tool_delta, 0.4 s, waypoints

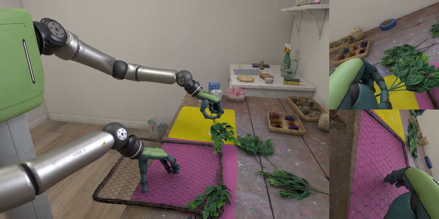R -31 474 584, 24 96 -17, 71 -5 70, 96, tips 15 -12 123, 21 101 125, 4 106 125, -13 107 122, -28 104 102. L 204 410 881, 12 95 -29, -99 14 7, 0, tips 18 -37 106, 19 -50 108, 6 -45 64, -10 -42 57, -21 -42 52. Camera 1293, -1 37 93, 100 2 0

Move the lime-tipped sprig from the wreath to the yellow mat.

R502497507502501500490t503510503i501490503m500500500 L406482482504500493501t501496497i500504497m500500500r499499499l500500500
